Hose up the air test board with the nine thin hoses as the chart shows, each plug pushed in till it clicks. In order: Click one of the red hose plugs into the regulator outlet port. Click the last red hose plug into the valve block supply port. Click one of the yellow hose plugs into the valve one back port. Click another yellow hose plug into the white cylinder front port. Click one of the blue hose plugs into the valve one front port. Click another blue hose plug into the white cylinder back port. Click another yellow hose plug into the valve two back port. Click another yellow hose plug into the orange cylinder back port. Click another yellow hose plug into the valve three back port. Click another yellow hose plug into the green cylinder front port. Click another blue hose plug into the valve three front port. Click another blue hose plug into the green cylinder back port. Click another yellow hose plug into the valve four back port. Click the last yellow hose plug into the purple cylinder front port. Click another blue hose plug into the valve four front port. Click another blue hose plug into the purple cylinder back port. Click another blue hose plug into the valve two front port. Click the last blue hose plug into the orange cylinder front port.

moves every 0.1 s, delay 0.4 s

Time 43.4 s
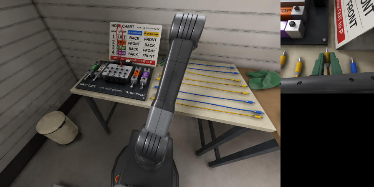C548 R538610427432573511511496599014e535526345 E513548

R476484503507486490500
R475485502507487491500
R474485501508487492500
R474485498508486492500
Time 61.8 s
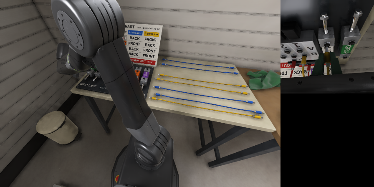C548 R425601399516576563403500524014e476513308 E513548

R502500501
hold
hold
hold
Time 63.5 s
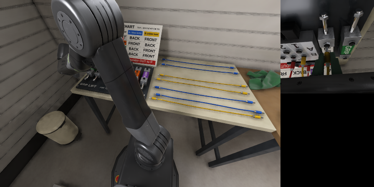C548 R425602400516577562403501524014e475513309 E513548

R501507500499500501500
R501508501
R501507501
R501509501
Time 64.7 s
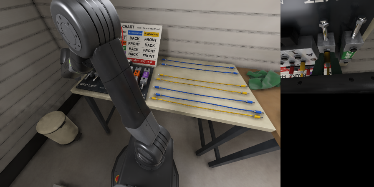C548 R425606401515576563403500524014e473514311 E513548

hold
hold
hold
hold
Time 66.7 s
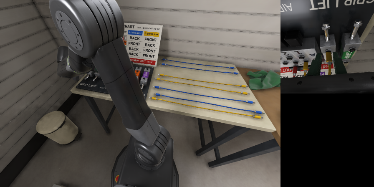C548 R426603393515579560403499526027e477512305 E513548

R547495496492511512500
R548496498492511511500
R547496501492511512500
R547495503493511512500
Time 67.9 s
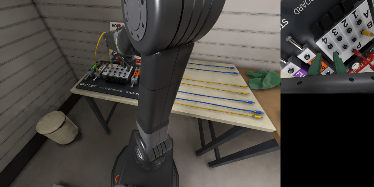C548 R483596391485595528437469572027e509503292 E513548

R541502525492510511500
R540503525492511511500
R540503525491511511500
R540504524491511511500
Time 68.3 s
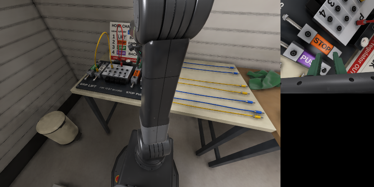C548 R502596401472594521457469585027e511505303 E513548

R540505524492511511500
R539504523492511512500
R539505523492511512500
R539506524492510512500
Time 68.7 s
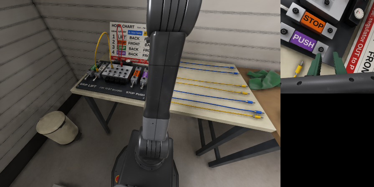C548 R518597411460591514474474593027e515509317 E513548

R538506524493510512500
R537507525494511512500
R536508526494511513500
R535511526495510513500
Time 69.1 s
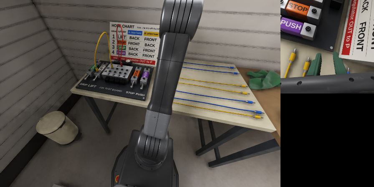C548 R536600421446584511495483598027e527517333 E513548

R527514523496509512500
R516516518498507510500
R505513511499505505500
R499509505500502502500
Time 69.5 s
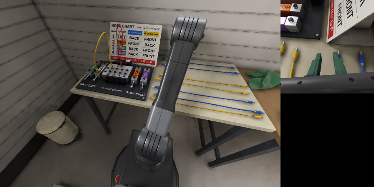C548 R553603433433573513513494599027e541530348 E513548

hold
hold
R499499499
hold
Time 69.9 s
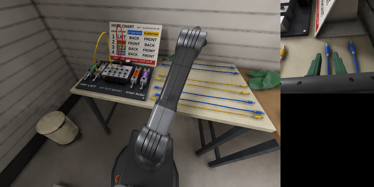C548 R559610440426565517522500598027e551543356 E513548

hold
hold
R498499499
R497498498
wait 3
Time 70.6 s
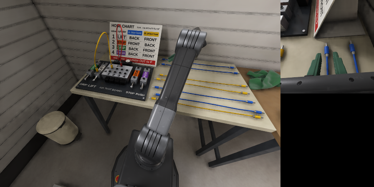C548 R558611440426565517522500598027e551543356 E513548

R493505501499501500500
R487510502
R482514503500501501500
R482515503
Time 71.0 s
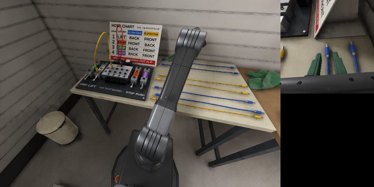C548 R558610440426565517522499598027e551542356 E513548

R487514502
R493511501
R496508500
R497506499
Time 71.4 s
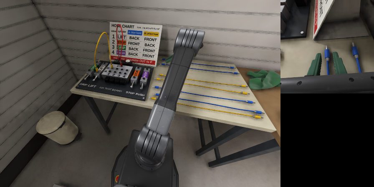C548 R553614441425564517523500597027e549542357 E513548

R498503499
hold
hold
R500499500500500500474
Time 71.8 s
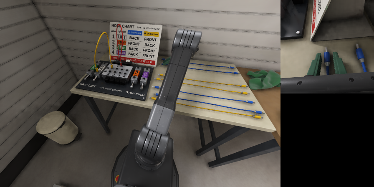C548 R549620442425564518523500597027e547543358 E513548

hold
hold
R499499499
hold
hold
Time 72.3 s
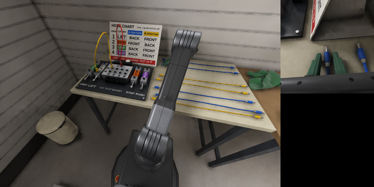C548 R549621442425564518523500597023e548543359 E513548

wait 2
R499494499
R499487497500500499500
R495479491501497496500
R490475483503494493500
R483475474505491490500
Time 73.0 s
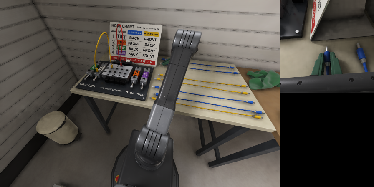C548 R549621442425564518523501597014e547543358 E513548

R478478467506489488500
R474481466506489487500
R472484466507489487500
R469486467508489487500
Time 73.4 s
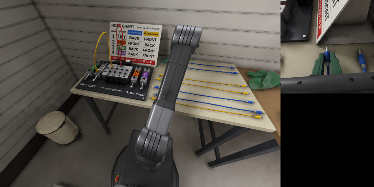C548 R546612437429569515517496598014e541533351 E513548

R466487468508490487500
R464488469509491487500
R462489471509491488500
R461491473508491487500
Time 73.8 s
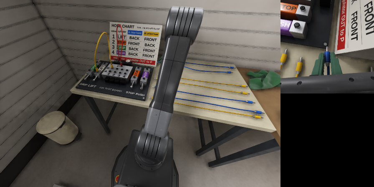C548 R534604422442580513499483599014e528518335 E513548

R460492475508491487500
R459493476508491487500
R460495476508491486500
R461496477507491486500
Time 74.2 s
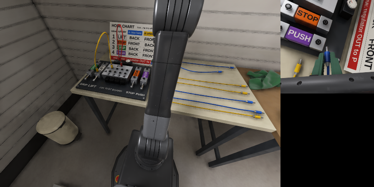C548 R520600411454587516483473595014e519510320 E513548

R462496479506491486500
R463496482506491487500
R463497484506490487500
R464497487505489487500
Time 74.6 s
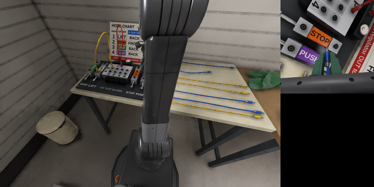C548 R500597399473594523461468586014e510504299 E513548

R465497489505489487500
R466497492505489487500
R467497494505489487500
R468498496505489488500
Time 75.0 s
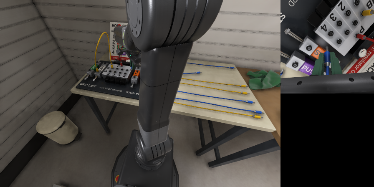C548 R485596392488595528445470578014e508503292 E513548

R468498498506488489500
R468498501506487489500
R469497503507488489500
R470498506507488489500
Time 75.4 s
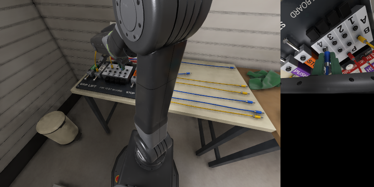C548 R470594389503594534427479565014e505504292 E513548

R472499509508487490500
R480501517509488491500
R489503523509489492500
R498507523507491493500
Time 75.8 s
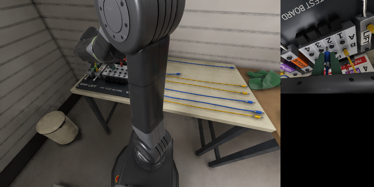C548 R454593390513588546412489546014e496505297 E513548

R503511518505493495500
R503511510
R502508503
R501504499
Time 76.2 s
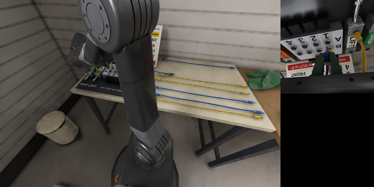C548 R446595398516580558404498529014e490507302 E513548

hold
hold
hold
hold
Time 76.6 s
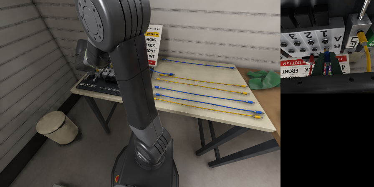C548 R446599402515577562403500524014e488508305 E513548

R502500500
R503500500
hold
hold
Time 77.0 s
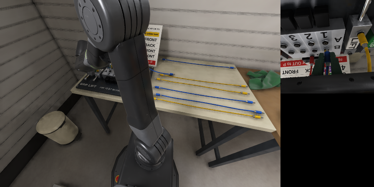C548 R446599401515577561403500524014e488508305 E513548

hold
hold
hold
hold
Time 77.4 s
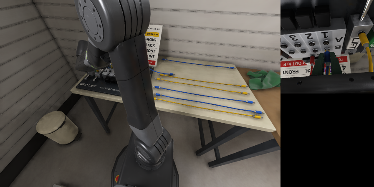C548 R447599401516577561403500525014e488508305 E513548

hold
hold
hold
R501501499
R502503498501500500500
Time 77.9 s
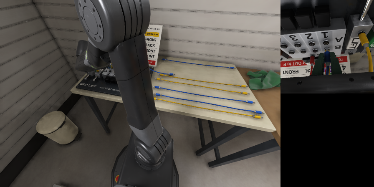C548 R447599401516577561403500525014e488508305 E513548

R502504498
R501504498
R501505499
R501505500
R501505500
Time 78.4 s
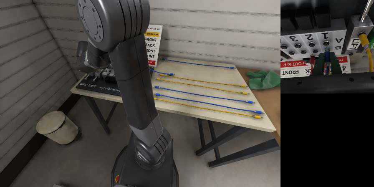C548 R447600401516577562403500525014e488508305 E513548

R501506500
R501507500
R501508501499500500500
R501507501
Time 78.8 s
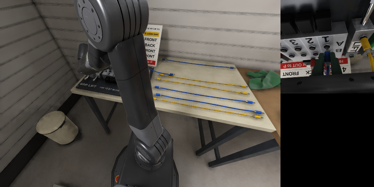C548 R447602401516577562403500525014e487508306 E513548

R502509501
R502511501
R501513501498500500500
R501513501
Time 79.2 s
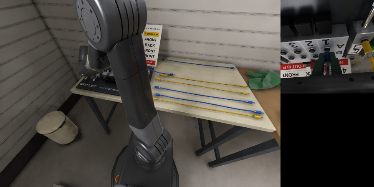C548 R447604401516577562403500525014e486509307 E513548

R500500501500500500500
R501500501498500500500
hold
hold
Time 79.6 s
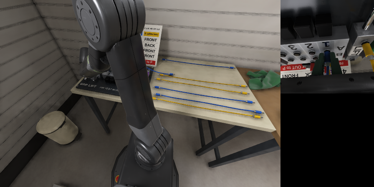C548 R447606401516576563403500524014e486509307 E513548

hold
hold
R501500501500500501513
R502500500
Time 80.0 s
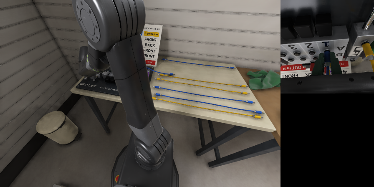C548 R447605401516577562403501524014e486509307 E513548

hold
hold
hold
hold
R500499499
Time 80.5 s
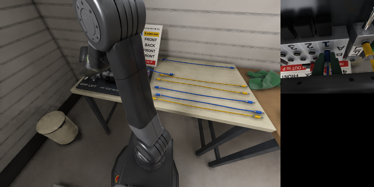C548 R447605401515577562403500524014e486509307 E513548

R499497495
R499494490499500500500
R499490481497498499500
R500488474495496498500
R508488472492493497500
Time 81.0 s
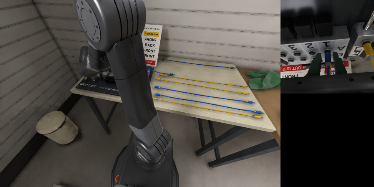C548 R447606400515577562403500524027e487509306 E513548

R518489474488490496500
R526491478487489494500
R532492483487488493500
R536493487487488492500
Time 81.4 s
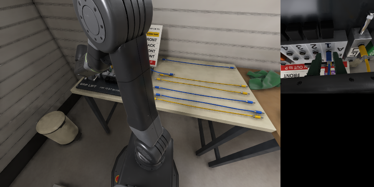C548 R447601392514580558402503520027e492506299 E513548

R538494489487489492500
R540495491487489491500
R542496493488489491500
R543497495488490491500
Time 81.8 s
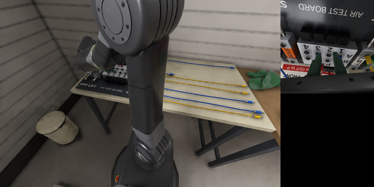C548 R459597383513589544401514501027e503504292 E513548

R545498497488490490500
R546499500487489490500
R547500501487489491500
R547500504487490491500
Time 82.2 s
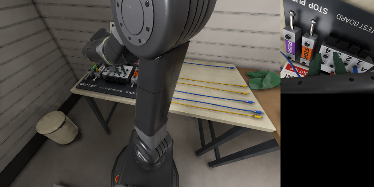C548 R474596379517594531404523482027e507503289 E513548

R546501506487490491500
R544502508487489492500
R543502510487488493500
R541502512487488493500
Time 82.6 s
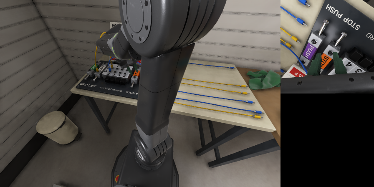C548 R496595378527595514414530459027e508503291 E513548

R538503514487488493500
R535503516488488493500
R533503517488488492500
R530504518488488492500
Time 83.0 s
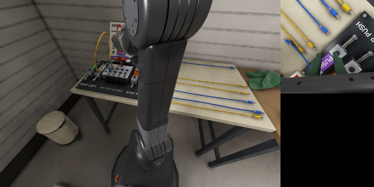C548 R515596382535594500426528438027e507504300 E513548

R528505519489487492500
R525505520489487492500
R523505521490487492500
R520507522490486491500
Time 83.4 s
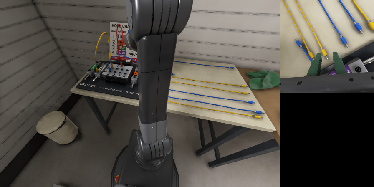C548 R530598389545589490442520421027e506508313 E513548

R518508523491486491500
R515511522492487490500
R514513520493487490500
R512517515494488491500
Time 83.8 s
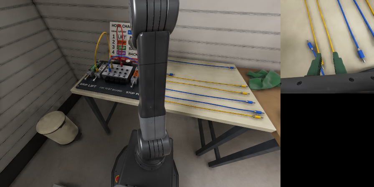C548 R541600398557581486461511409027e506512326 E513548

R512517508495490492500
R510514503498494495500
R507509500500497497500
R503504499500499499500
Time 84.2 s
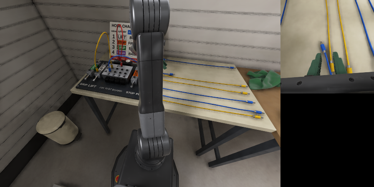C548 R548606407571570488481503402027e505518337 E513548

hold
hold
hold
hold
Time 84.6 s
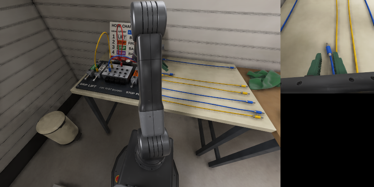C548 R551611409576564492489500401027e505520340 E513548

hold
R500499499
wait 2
R504501498500496501500
R508502496500492502500
R513505495500490503500
R516509496500490503500
R515512498501494502500
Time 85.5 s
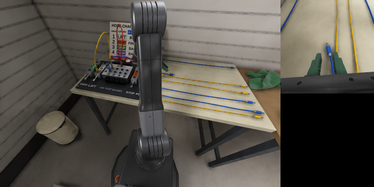C548 R551612409576564493490500400027e506519339 E513548

R512513500
R508510502500500500500
R505507503
R502503502
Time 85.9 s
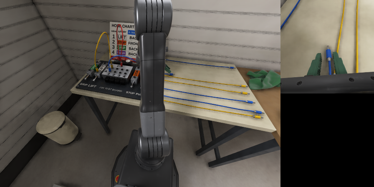C548 R557615408574567503504500400027e509517336 E513548

R500502501
R500503500
R500504500
R500502499
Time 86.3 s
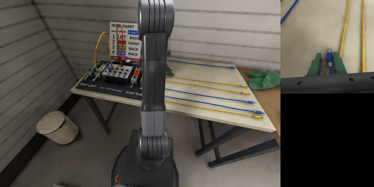C548 R560619409574568503505500400027e510519339 E513548

hold
hold
R500500499500500500474
hold
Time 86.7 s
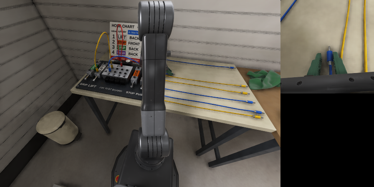C548 R560621409574568503504500400027e510520340 E513548

hold
hold
hold
hold
